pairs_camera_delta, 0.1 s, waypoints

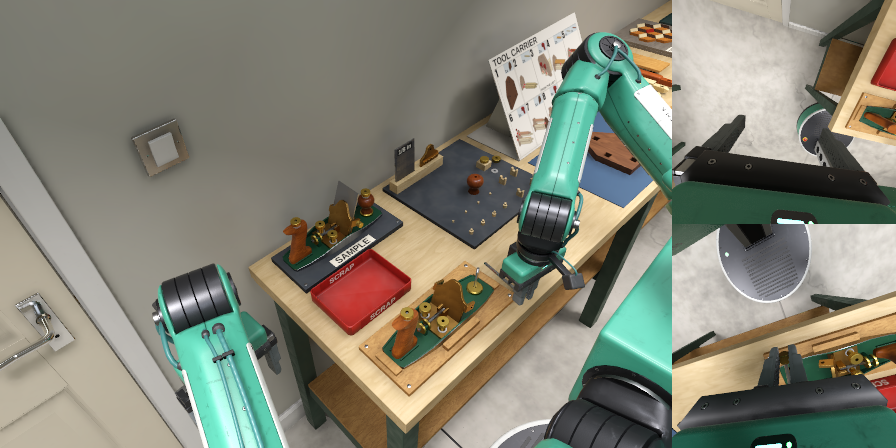R 362 137 950, 9 71 70, -85 41 -32, 14. L -134 238 690, 9 72 68, 72 -52 46, 110. Base. Camera 894, -9 -72 -69

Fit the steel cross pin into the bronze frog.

R: position x=-11 y=+37 z=-27 rotation rx=-1.0 ry=-5.7 rz=-4.8 grip=-13 | L: position x=+1 y=-1 z=+0 rotation rx=+0.0 ry=+0.0 rz=+0.0 | base forward=+0 left=+0 turn_left=+0.0
